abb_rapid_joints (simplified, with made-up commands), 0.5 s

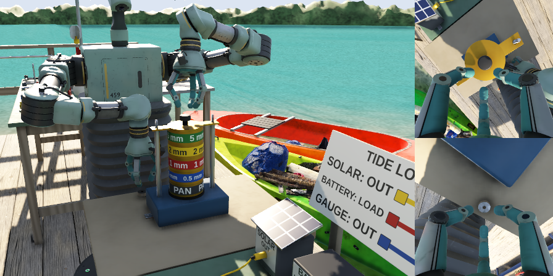R joints 84 15 -100 121 -132 100 -18, 352 -13 61, 0 0 -100, 6 -100 0, 44, tips 0 -30 147, 26 15 146, -26 15 146. L joints 104 34 -74 110 -123 122 -57, 471 111 330, 21 -13 -97, -8 -99 11, 41, tips 0 29 146, 25 -14 146, -24 -14 146. Torso joints 359. Base. Camera 1502 -247 579, -88 36 -31, 38 93 0
T_ROB_R: MoveAbsJ [84.0,15.5,-100.2,120.7,-132.0,99.8,-17.5], v10, fine, tool0;
T_ROB_R: g_MoveTo 43.9;
T_ROB_R: Set_thumb [0.0,-30.3,146.6];
T_ROB_R: Set_index [25.7,15.0,146.4];
T_ROB_R: Set_middle [-25.7,15.1,146.5];
T_ROB_L: MoveAbsJ [103.6,33.5,-73.6,110.1,-123.4,122.1,-57.2], v10, fine, tool0;
T_ROB_L: g_MoveTo 40.6;
T_ROB_L: Set_thumb [0.0,28.6,146.0];
T_ROB_L: Set_index [24.5,-14.1,146.2];
T_ROB_L: Set_middle [-24.3,-14.0,146.0];
Set_torso [358.5];
Set_base [0.0,0.0,0.0];

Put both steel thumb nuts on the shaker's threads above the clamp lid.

T_ROB_R: MoveAbsJ [84.1,15.5,-100.1,120.7,-131.8,99.9,-17.6], v10, fine, tool0;
T_ROB_R: g_MoveTo 44.0;
T_ROB_R: Set_thumb [0.0,-30.4,146.1];
T_ROB_R: Set_index [25.6,15.0,146.7];
T_ROB_R: Set_middle [-25.8,15.2,146.8];
T_ROB_L: MoveAbsJ [101.9,36.6,-72.1,119.2,-128.4,131.3,-33.8], v100, fine, tool0;
T_ROB_L: g_MoveTo 43.3;
T_ROB_L: Set_thumb [0.0,30.0,146.9];
T_ROB_L: Set_index [25.1,-14.5,146.3];
T_ROB_L: Set_middle [-25.5,-14.6,146.5];
Set_torso [357.1];
Set_base [0.1,0.1,0.0];
